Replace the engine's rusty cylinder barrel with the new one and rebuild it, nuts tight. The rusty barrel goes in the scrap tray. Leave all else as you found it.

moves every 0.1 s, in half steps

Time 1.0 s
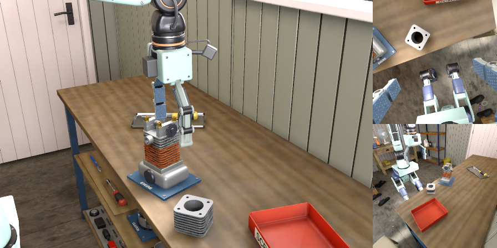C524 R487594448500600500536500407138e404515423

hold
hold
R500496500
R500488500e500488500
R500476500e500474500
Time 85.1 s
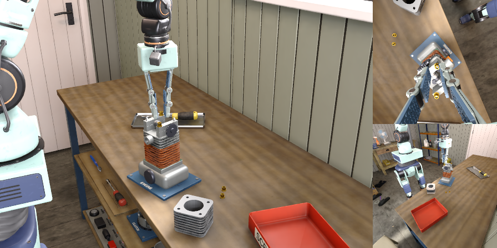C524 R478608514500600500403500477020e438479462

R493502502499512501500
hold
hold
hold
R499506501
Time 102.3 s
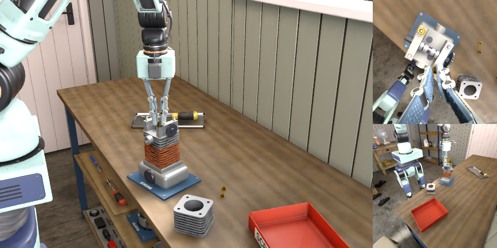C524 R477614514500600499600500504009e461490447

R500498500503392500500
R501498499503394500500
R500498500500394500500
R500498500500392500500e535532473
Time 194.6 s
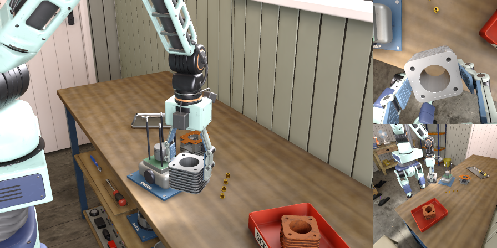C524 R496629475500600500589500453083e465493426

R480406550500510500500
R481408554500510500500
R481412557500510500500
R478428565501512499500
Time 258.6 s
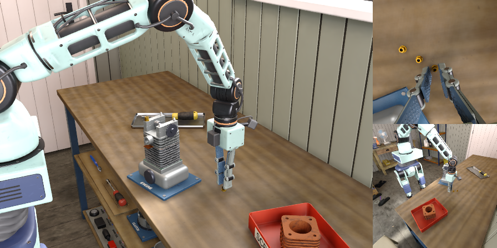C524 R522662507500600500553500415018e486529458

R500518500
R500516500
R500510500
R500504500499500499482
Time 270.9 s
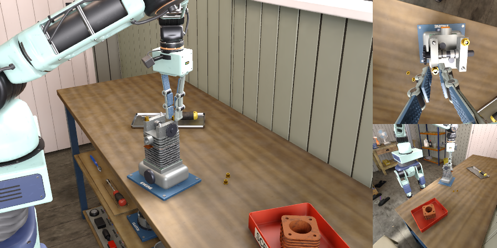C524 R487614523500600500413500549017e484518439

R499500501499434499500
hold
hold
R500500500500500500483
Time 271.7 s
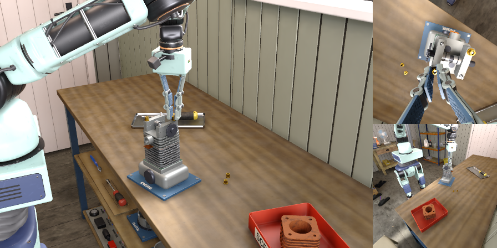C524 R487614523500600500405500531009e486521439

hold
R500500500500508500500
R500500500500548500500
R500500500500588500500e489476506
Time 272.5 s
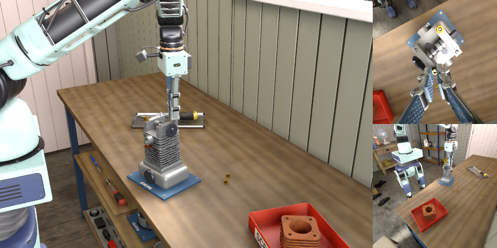C524 R487614523500600500482500598009e481513441

R501500499500610500500
R501500499499612501500e476468519
R501500499497612500500
R501500499497612500500e475470523
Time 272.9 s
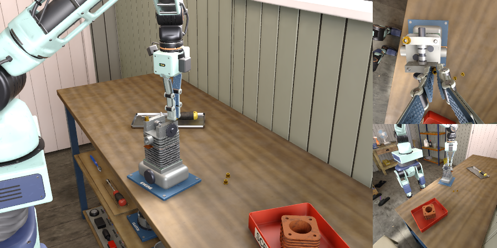C524 R487614523500600500561500579009e476505445

R501500499497612500500
R501502499499610501500
R501502499499610501500
R500502497497610500500e472476523
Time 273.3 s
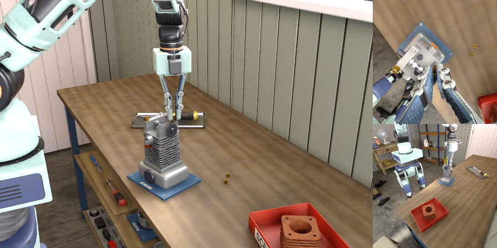C524 R487614523500600501600500508009e470499450

R500502497497612500500
R500502497499612501500
R500502497499612501500
R500502497497612500500e475482526
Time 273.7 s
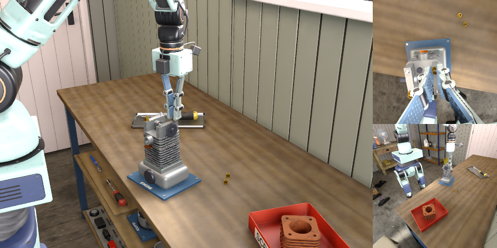C524 R487614523500600501572500431009e463494455

R499502499497612500500
R499502499499610501500
R499502499499610501500
R499502499499610501500
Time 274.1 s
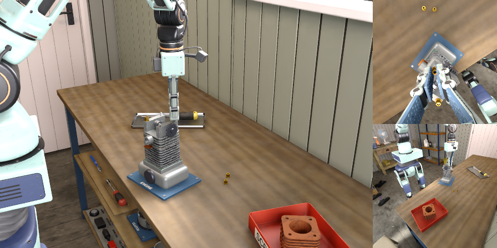C524 R487614523500600500497500400009e457490461

R499502499499610501500e478492523
R499502499499610501500
R499502499499610501500
R500502500497612500500
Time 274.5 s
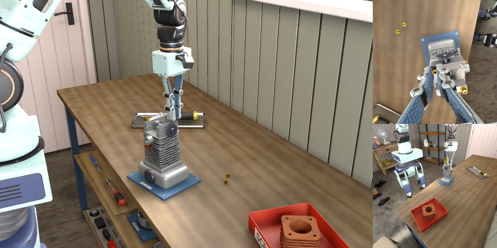C524 R487614523500600500424500435009e451488466

R500502500497612500500e478498523
R500502500499610501500
R500502500500610500500
R500502500499604499510
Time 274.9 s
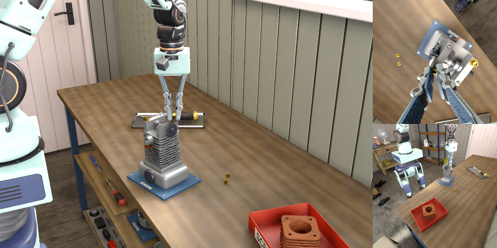C524 R487614523500600500401500513009e446487470

R500502500499566499508
R500502500500524500500
hold
hold
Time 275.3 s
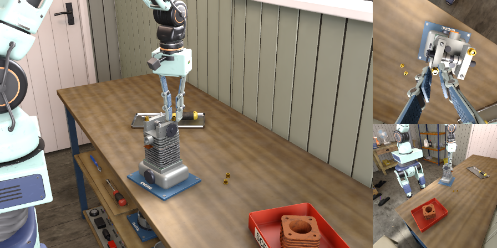C524 R487614523500600500405500532017e444487472

hold
hold
hold
R500500500500452500500
R500500500500406500500
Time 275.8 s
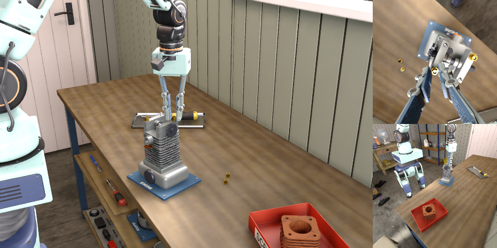C524 R487614523500600500400500509017e445487472

R501500499500390500500e529504476
R500500500500388500500
R501500501500390500500
R500500500500390500500
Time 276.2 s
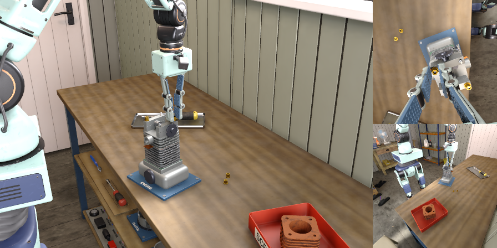C524 R487614523500600499427500432017e450488467

R500500500501388501500
R500500500501388501500e531510471
R500500500501390499500
R500500500501390499500
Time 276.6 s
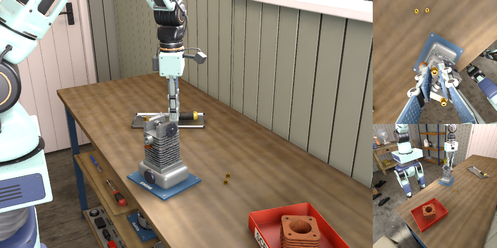C524 R487614523500600500502500400017e456490462

R499500501500390500500
R500500500500390500500e532518473
R500500500500388500500
R501500499500388500500
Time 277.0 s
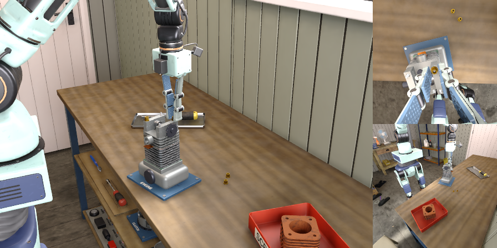C524 R487614523500600500576500434017e462493456

R500500500500390500500
R500500500500390500500
R500500500500388500500e533528471
R500500500500388500500
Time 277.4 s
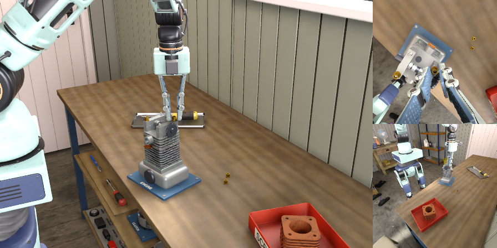C524 R487614523500600500599500513017e469498451

R500500500501390501500
R500500500500390500500
R500502500501388499500e529532478
R500502500500388500500
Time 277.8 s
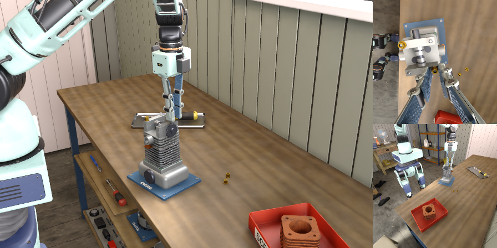C524 R487614523500600500557500582017e475504446

R500500500500390500500
R499500501501388499500e525536480
R500500500501388499500
R501500499500388500500
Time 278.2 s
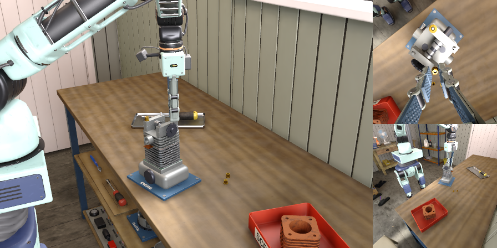C524 R487614523500600500477500597017e480512442

R500500500500390500500
R499500501500390500500e522538486
R500500500500388500500
R501502499500396500500
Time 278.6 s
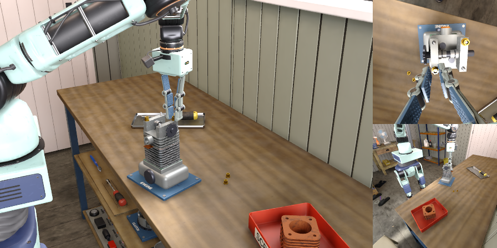C524 R487614523500600500413500549017e485519439

R500500500500434500500
hold
R499500501
R499502501501500501483
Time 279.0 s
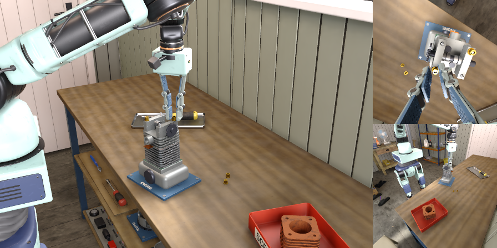C524 R487614523500600500405500532017e486521439

hold
hold
hold
hold
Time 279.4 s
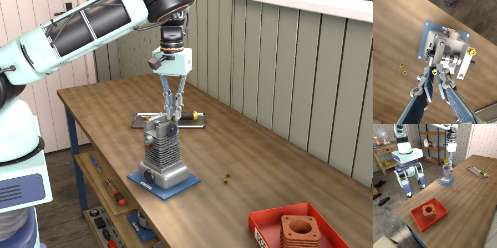C524 R487615523499600500405499531009e486521438

hold
R500500500499508499500
R500500500499546499500e494488503
R500500500500588500500
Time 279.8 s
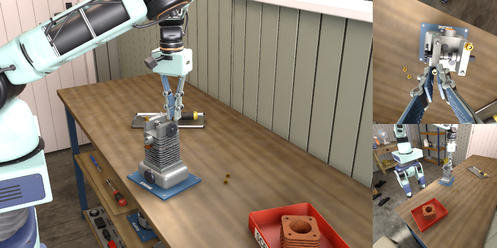C524 R487615523500600500415500553009e485520439

R500500500500608500500
R500500500499612501500e483468512
R500500500499612501500
R500500500499612501500
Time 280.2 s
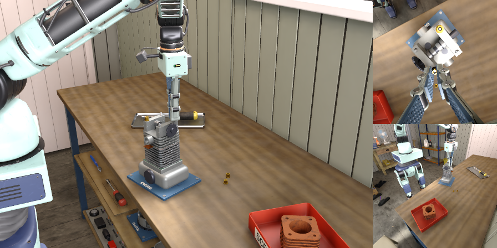C524 R487615523500600501482499598009e481513441

R500500500497610500500e479468516
R500500500497612500500
R500500500499612501500
R500500500500612500500e473468519
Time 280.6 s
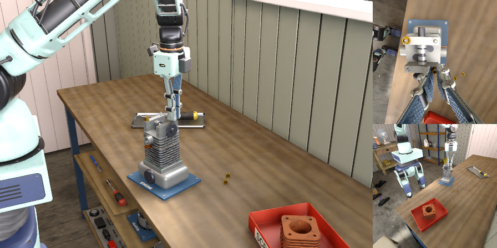C524 R487615523500600501561500579009e476506445

R500500500497612500500
R500500500499610501500
R500500500499610501500
R500500500499610499500e472474523
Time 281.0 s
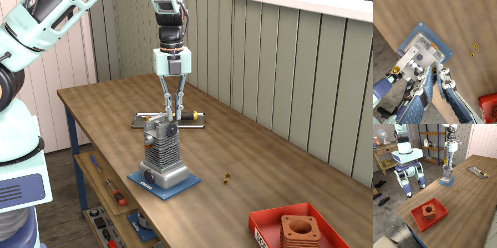C524 R487615523500600501600500508009e470499450

R500500500497612500500
R501500499499612501500
R500500497500612500500
R499500499499612499500e471480524
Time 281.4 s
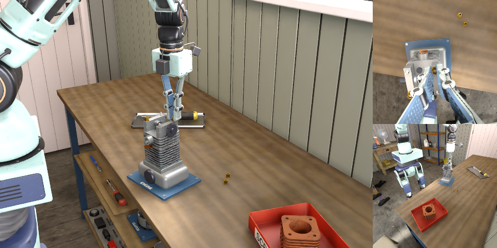C524 R487614523500600500572500431009e463494455

R499500499497612500500
R500502500499610501500
R499502499499612501500
R499502499500610500500
